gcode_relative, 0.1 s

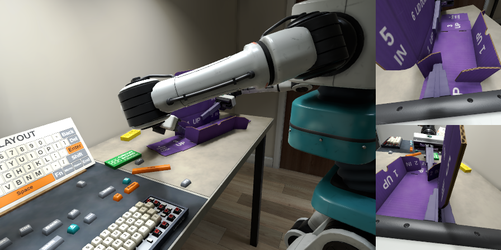R 585 -50 49, 4 94 -34, 100 -5 0, 3. L 555 99 28, 15 -82 -56, -98 -17 0, 0. Base. Camera -109 683 367, 69 -64 -33, -69 -72 -4

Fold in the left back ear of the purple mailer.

T1 G91 G1 X0.0 Y0.0 Z0.0 A0.0 B0.0 C0.0 S0.0
T2 G91 G1 X2.9 Y-5.0 Z0.1 A-0.2 B0.1 C-0.2 S0.0
